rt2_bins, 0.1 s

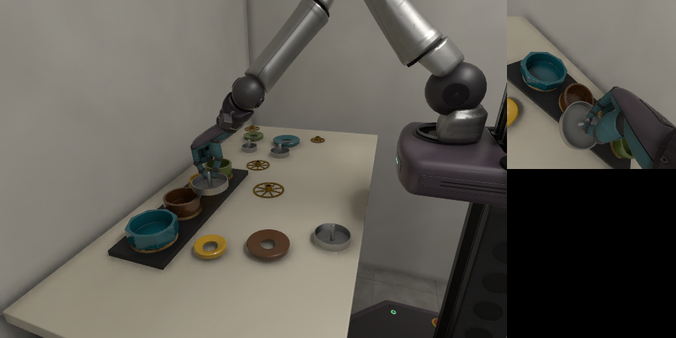R 606 168 120, 0 0 -100, 99 17 0, 0, tips 15 36 124, 16 57 125, 6 45 63, -10 43 56, -22 42 51. Base. Camera 191 835 490, 36 -83 -42, -93 -38 -5

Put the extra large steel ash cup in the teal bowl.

0 136 145 129 127 128 135 255 128 128 128 128 128 128 128 128 128 128 128 128 128 128 128 128 128 128
